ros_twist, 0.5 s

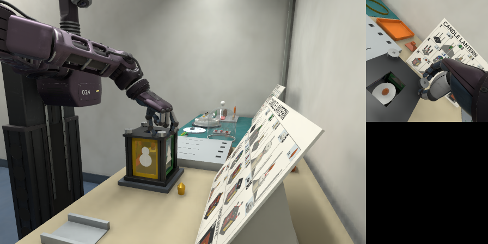R 461 -153 134, 3 5 -100, 99 13 3, 30, tips 12 18 104, 20 60 105, 5 61 105, -8 34 54, -18 32 48. Base. Camera 691 -719 287, -28 94 -20, 96 29 2

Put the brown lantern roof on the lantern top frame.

twist: {linear: {x: 0.026, y: 0.021, z: 0.058}, angular: {x: -0.06, y: 0.01, z: -0.02}}
gripper: {position: 0.036}
thumb: {thumb_x: 0.001, thumb_y: -0.006, thumb_z: 0.000}
index: {index_x: -0.001, index_y: 0.006, index_z: 0.001}
middle: {middle_x: 0.000, middle_y: 0.006, middle_z: 0.000}
ring: {ring_x: 0.000, ring_y: 0.000, ring_z: 0.000}
little: {little_x: 0.000, little_y: 0.000, little_z: 0.002}
cmd_vel: {linear: {x: 0.000, y: 0.000}, angular: {z: 0.000}}
